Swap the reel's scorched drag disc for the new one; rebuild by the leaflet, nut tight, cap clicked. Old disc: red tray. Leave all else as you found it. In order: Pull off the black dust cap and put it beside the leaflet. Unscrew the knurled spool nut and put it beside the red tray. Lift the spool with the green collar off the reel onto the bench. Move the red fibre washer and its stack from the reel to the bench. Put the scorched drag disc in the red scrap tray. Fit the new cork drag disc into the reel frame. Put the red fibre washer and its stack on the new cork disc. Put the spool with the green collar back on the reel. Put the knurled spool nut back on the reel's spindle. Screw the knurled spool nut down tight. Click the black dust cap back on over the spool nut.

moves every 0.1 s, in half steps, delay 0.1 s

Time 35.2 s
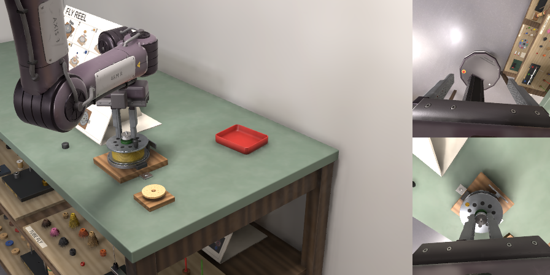C527 R451633521500600500600500498023e436577442 L335608442500600500565500576110e332569353

hold
R501500498500500500500
R501498498500508500500
R501498498500542500500
R499498498500578500500
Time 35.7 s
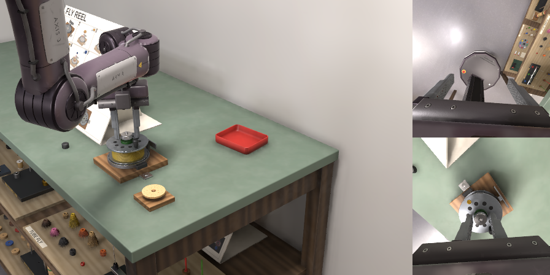C527 R452634521500600500600500510034e436577442 L335608442500600500565500576110e332569353

R499498498500596500500
R499498498501602498500
R499500498501606498500
R498498499500606500500
R499498498500604500500
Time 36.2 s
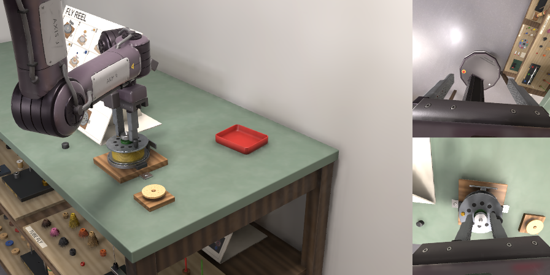C527 R452634521500600500570500428034e437577437 L335608442500600500565500576110e332569353

R501498498501604498500
R501498498501604498500
R501498498502604499500
R499498498502604501500
R499498498500604500500
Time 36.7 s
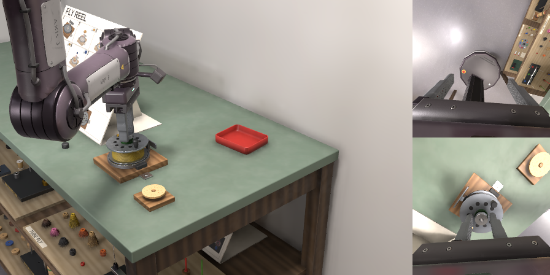C527 R452634521500600500475500403034e437577433 L335608442500600500565500576110e332569353

R500498500500604500500
R501500498500604500500
R501500498500604500500
R501498498499604498500
R499498498498604499500
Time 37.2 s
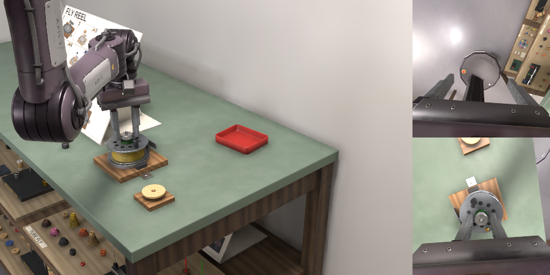C527 R452634521500600500402500480034e439577431 L335608442500600500565500576110e332569353

R499500498500604500500
R501498498500604500500
R501498498500606500500
R498498499500606500500
R499498498501604498500
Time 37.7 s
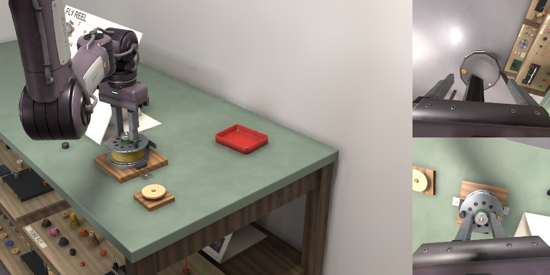C527 R451634521500600500432500573034e441577434 L335608442500600500565500576110e332569353

R501498498501604498500e513500525
R501500498500604500500
R500498500500604500500
R501498498498604499500
R501498498500604500500e506498516
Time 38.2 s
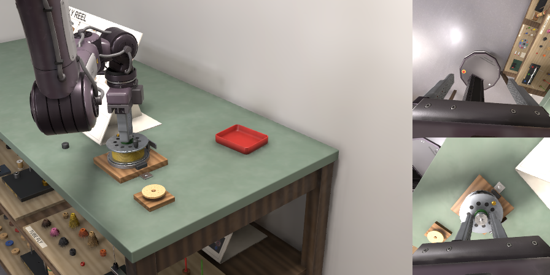C527 R451634521500600500527500596034e444577440 L335608442500600500565500576110e332569353

R501500498500606500500e497500503
R499498498500604500500e499500502
R499498496500600500500e499500502
R501498498500584500500e498500499
R500498500500560500500
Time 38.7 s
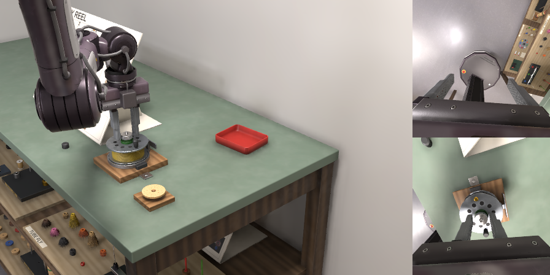C527 R452634521500600500592500539034e444577441 L335608442500600500565500576110e332569353

R499500498500532500500
hold
R501498498
R501498498500498500475
hold
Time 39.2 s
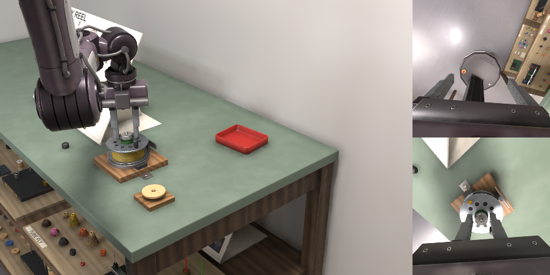C527 R452634521500600500599500512034e444577441 L335608442500600500565500576110e332569353

hold
hold
hold
hold
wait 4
R501498498500460500500
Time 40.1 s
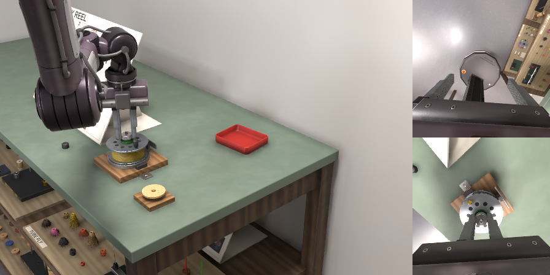C527 R452634521500600500599500512023e444577441 L335608442500600500565500576110e332569353

R501498498500418500500
R501498498502402501500
R501498498502398501500
R501498498500396500500
R501498498500394500500
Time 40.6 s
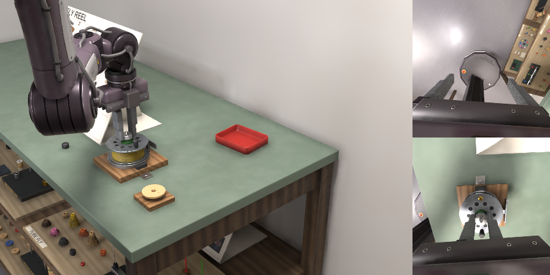C527 R451634521500600500568500574023e442577437 L335608442500600500565500576110e332569353

R501498498500394500500
R501498498500396500500
R501498498500396500500
R502498499500396500500
R502498499499396502500
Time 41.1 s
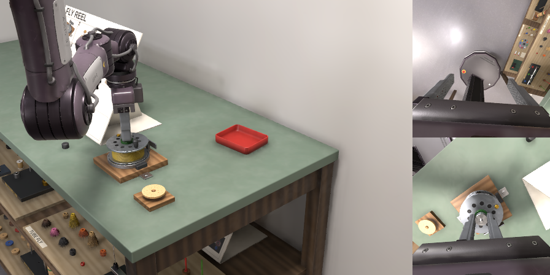C527 R451634521500600500472500596023e441577433 L335608442500600500565500576110e332569353

R502498499500396500500
R502498499502394501500
R502498499500394500500
R502498499500396500500
R501498498499396502500
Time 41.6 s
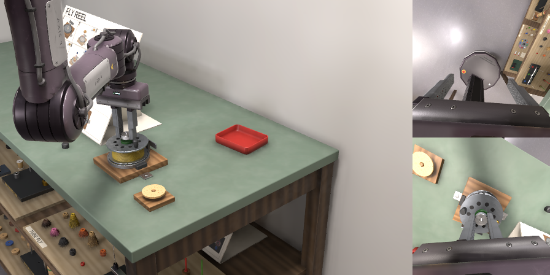C527 R451634521500600500401500516023e438577431 L335608442500600500565500576110e332569353

R501498498500396500500
R501498498500396500500
R501498498500396500500
R501498498500396500500
R501498498500396500500
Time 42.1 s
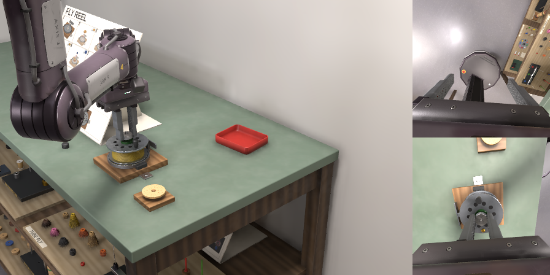C527 R451634521500600500427500432023e437577433 L335608442500600500565500576110e332569353

R501498498499396502500
R501498498500394500500
R501498498500394500500
R501498498500396500500
R501500498500396500500
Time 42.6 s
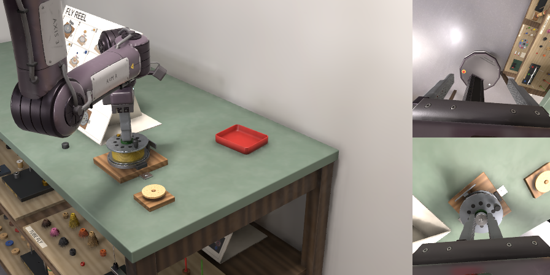C527 R451634521500600500520500402023e436577438 L335608442500600500565500576110e332569353

R501500498500396500500
R501500498500396500500e503500511
R501500496500396500500e502500499
R501500496500398500500e502500499
R501500498500416500500e501500502
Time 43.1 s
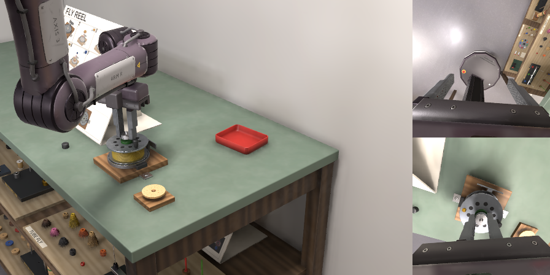C527 R451634521500600500594500465023e436577442 L335608442500600500565500576110e332569353

R501500498500442500500
R501498496500470500500
R501496496
R503494497
R503492497
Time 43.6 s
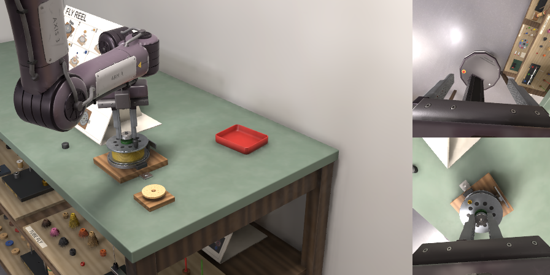C527 R451633521500600500599500512023e436577443 L335608442500600500565500576110e332569353

hold
R501496498
hold
hold
R501486498e488498498
R504474499e474498503
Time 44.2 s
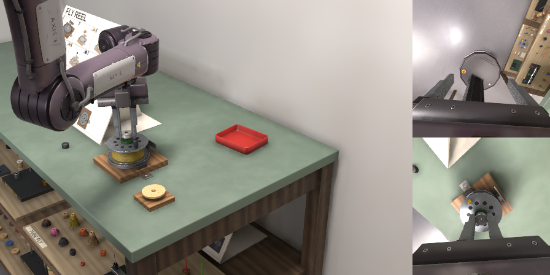C527 R451633521500600500599500512023e435577443 L335608442500600500565500576110e332569353

R526466504500512500500
R555462510501524498500
R576474517500526500500
R590492521500528500500
R594502522500530500500
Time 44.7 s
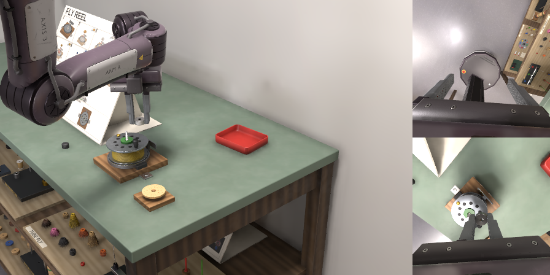C527 R464625524499600500600501495023e433575451 L334608442500600500565500576110e332569353

R592508519501530498500
R585518517501532498500
R577530515501534498500
R563546513502534499500
R547560510502532501500
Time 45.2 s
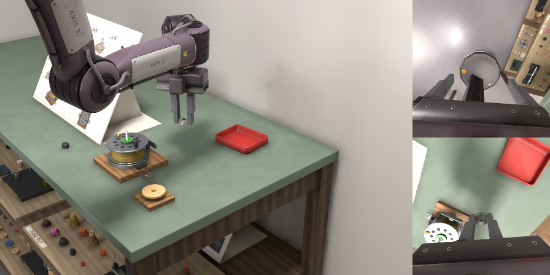C527 R488631530500600499593500464023e453573455 L335608442500600500565500576110e332569353

R530572505502530501500
R515576500502526499500
R505560497501514498500
R499538498
R497522497
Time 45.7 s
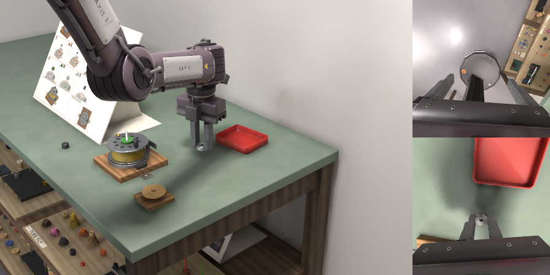C527 R495649532500600499584500445023e464570455 L335608442500600500565500576110e332569353

R497510495
hold
R497500497
hold
hold
R499498498500500500513
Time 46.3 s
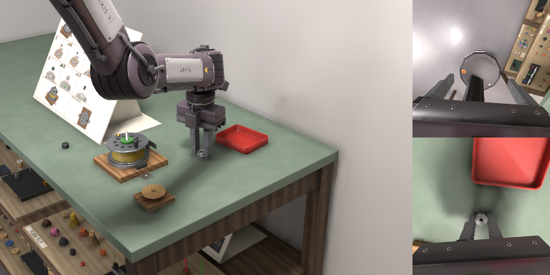C527 R495652531500600500584500445023e464570455 L335608442500600500565500576110e332569353

hold
hold
hold
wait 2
R499488498500502500540
R498470499502502501540
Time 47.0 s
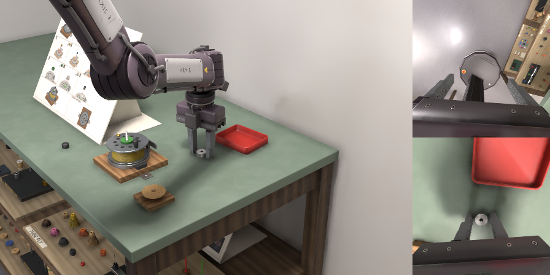C527 R495652531500600500584500446036e464570455 L335608442500600500565500576110e332569353

R496444499502504501540e472510496
R491420495500510500540e456514501
R478412491498514499531e443514504
R460416488498516499500
R438434484500518500500
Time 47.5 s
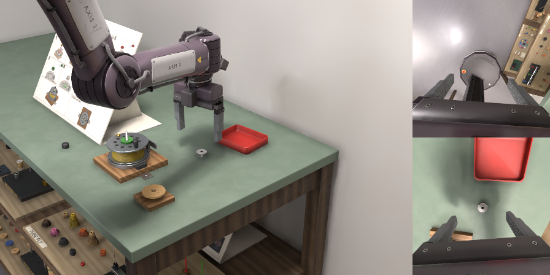C527 R492636531500600500580500439108e454573454 L335608442500600500565500576110e332569353

R420460480500516500500
R409482477498514499500
R405494476498514499500
R406500474500514500500
R407506476500514500500
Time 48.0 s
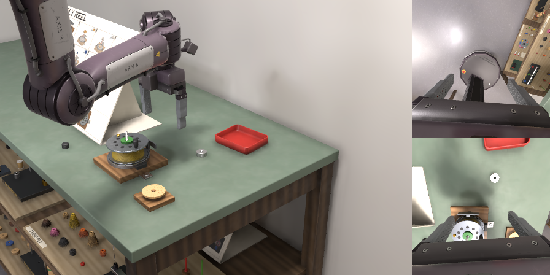C527 R471626526500600500569500428110e437576446 L335608442500600500565500576110e332569353

R418520480499512502500
R442544485499512502500
R466554490500510500500
R489544495
R499528498
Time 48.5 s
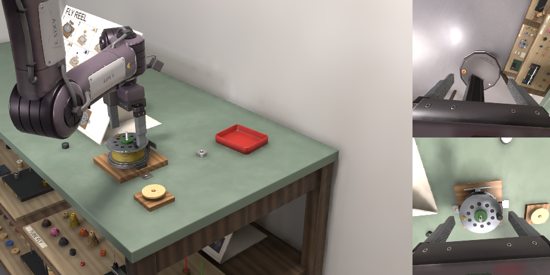C527 R452634521501600500560499420110e438577435 L334608442500600500565500576110e332569353

R501514498
R499506498
hold
hold
R501498498500500500471
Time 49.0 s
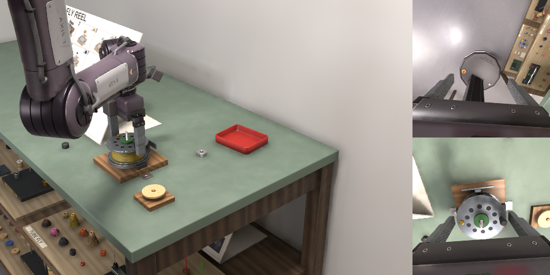C527 R451639521500600500560500420110e440577435 L335608442500600500565500576110e332569353

hold
hold
hold
hold
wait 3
R501488498
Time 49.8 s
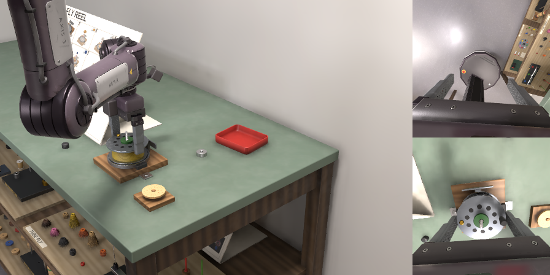C527 R451639521500600500560500420097e440577435 L335608442500600500565500576110e332569353

R501476498
R501456498
R501436498
R508424494
R524424489
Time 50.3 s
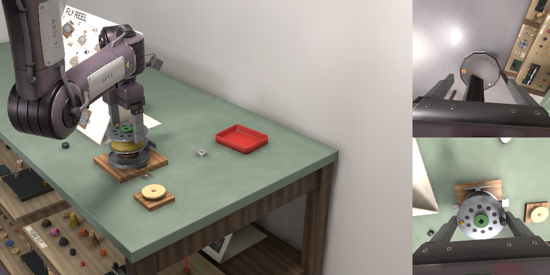C527 R452628521500600500560500420097e431577437 L335608442500600500565500576110e332569353

R552450478
R578480469
R592498465
R594506466
R589520466500500500500
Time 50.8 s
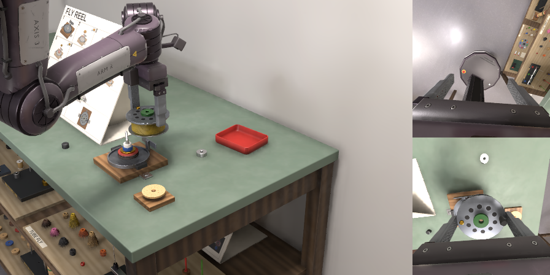C527 R468619515500600500560500420097e427576440 L335608442500600500565500576110e332569353

R581536466
R565556471
R550570480
R529572486
R512566493
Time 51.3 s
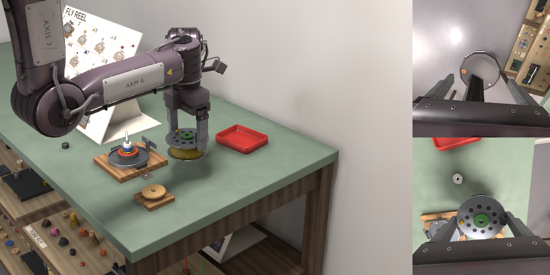C527 R488632508500600499560500420097e437577439 L335608442500600500565500576110e332569353

R501548496
R499530498
R496516499
R499508498
hold
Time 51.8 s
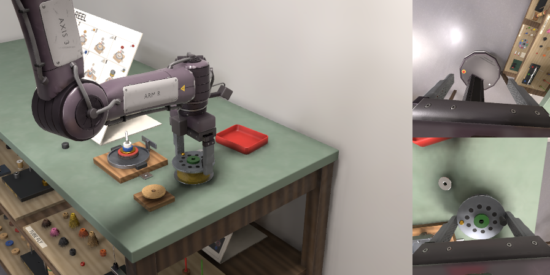C527 R490645507500600499560500420097e446577434 L335608442500600500565500576110e332569353

R499500498
hold
hold
R499500498502500501513
hold
hold
